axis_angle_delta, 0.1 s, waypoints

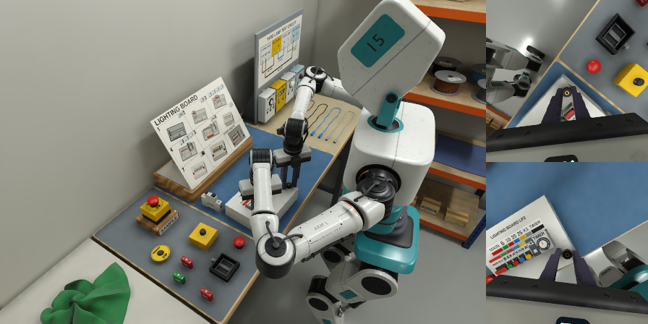R 333 42 77, 0 1 -100, -75 -66 0, 33. L 374 232 77, 0 0 -100, 78 63 0, 23. Base. Camera 111 895 926, 33 -69 -65, -91 -42 -2

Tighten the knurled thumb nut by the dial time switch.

right position: 0.0 -0.1 0.0; rotation: -0.01 0.00 1.00 39.4
left position: -0.1 0.0 0.1; rotation: -0.31 -0.12 0.94 0.7; gripper: 1.7
base: 0.0 0.0 0.0
